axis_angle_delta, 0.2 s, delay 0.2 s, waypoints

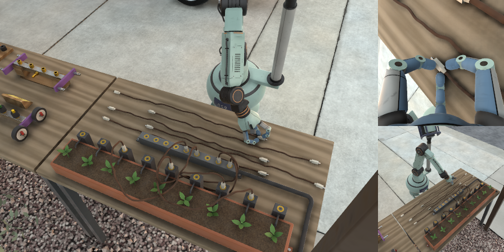R 324 256 857, -3 57 -82, 5 -82 -57, 22, tips 0 -19 133, 17 8 132, -17 8 132. Base. Camera 1166 354 1908, -57 -30 -77, -42 90 -3

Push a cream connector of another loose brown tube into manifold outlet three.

position: 0.0 0.1 -0.3; rotation: 0.42 0.89 0.15 0.7; gripper: 1.2; thumb: 0.0 0.5 0.0; index: -0.5 -0.1 0.1; middle: 0.5 -0.1 0.1
base: 0.0 0.0 0.0
